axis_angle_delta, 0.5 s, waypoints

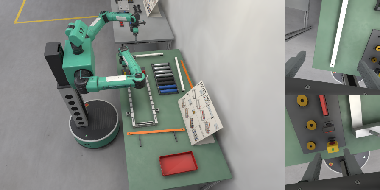R 405 77 116, 0 -1 -100, -6 -100 1, 46. L 547 359 244, 0 0 -100, 0 -100 0, 110. Base. Camera 305 -1172 1350, 13 59 -80, 98 -18 3

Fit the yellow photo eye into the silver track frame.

right position: -0.1 -0.1 -5.4; rotation: 0.79 0.05 0.61 0.8
left position: 0.0 0.0 0.0
